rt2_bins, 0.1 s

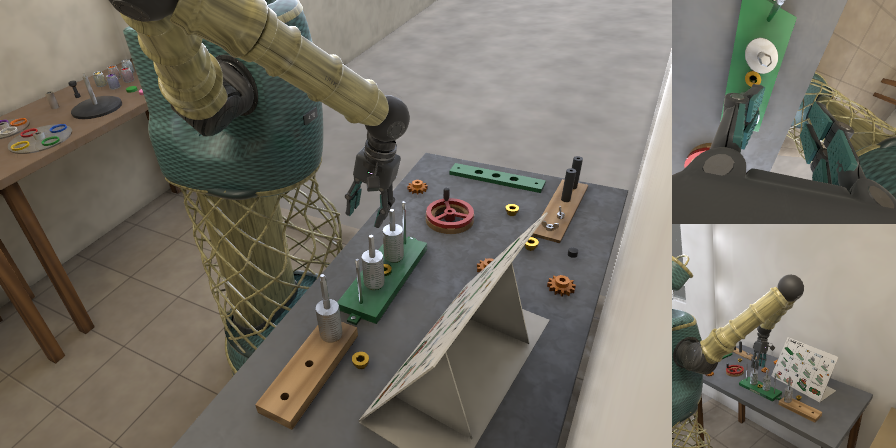R 484 -214 195, -23 -3 -97, -97 -8 24, 57. Base. Camera 982 -1028 862, -47 65 -59, 85 52 -10

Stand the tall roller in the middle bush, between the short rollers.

0 128 117 129 129 129 125 125 128 128 128
